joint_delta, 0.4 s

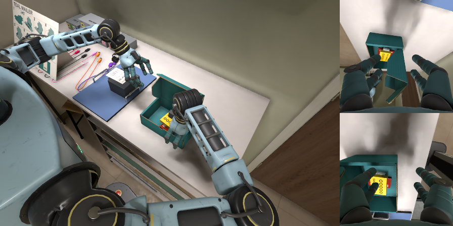R joints 67 42 -79 111 -107 86 58, 428 -104 972, 3 10 -99, -98 -17 -5, 80, tips 19 -49 131, 19 48 131, -19 48 131, -19 -49 131. L joints 45 56 -42 115 -99 77 66, 482 162 1057, 23 -47 -86, 93 35 6, 63, tips 19 40 131, 19 -39 131, -19 -39 131, -19 40 131. Torso joints 784. Base. Camera 129 -323 1591, 45 41 -80, 70 -71 3

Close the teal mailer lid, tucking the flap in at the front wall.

R405646602403741349200501t500500500i500501500m500501500r500499500 L691300490130589617271501t500501500i500499500m500499500r500500500 B500500500
